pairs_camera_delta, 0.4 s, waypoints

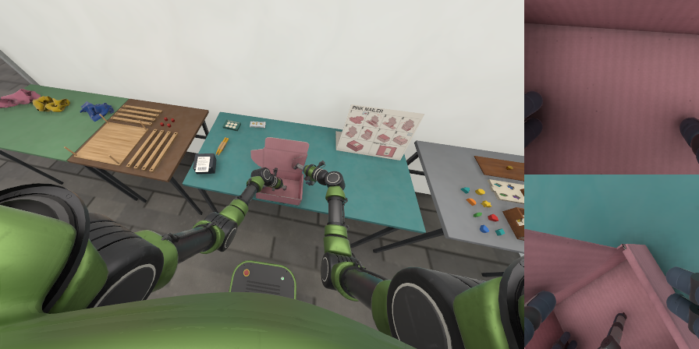R 221 1 956, -17 8 98, 72 70 7, 87, tips 0 -53 145, 12 51 147, -12 51 147. L 71 75 1049, 3 24 97, 98 19 -8, 109, tips 0 64 145, 12 -62 147, -12 -63 146. Base. Camera 1748, 0 -53 -85

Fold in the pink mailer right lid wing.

R: position x=-3 y=+3 z=+0 rotation rx=+1.0 ry=+0.5 rz=-1.2 grip=+4 thumb thumb_x=+0 thumb_y=-3 thumb_z=+0 index index_x=+0 index_y=+0 index_z=+0 middle middle_x=+0 middle_y=+0 middle_z=+0 | L: position x=-1 y=+7 z=+10 rotation rx=-0.1 ry=+0.3 rz=+0.2 grip=-15 thumb thumb_x=+0 thumb_y=-3 thumb_z=+0 index index_x=+0 index_y=+0 index_z=+0 middle middle_x=+0 middle_y=+11 middle_z=+3 | base forward=+0 left=+0 turn_left=+0.0
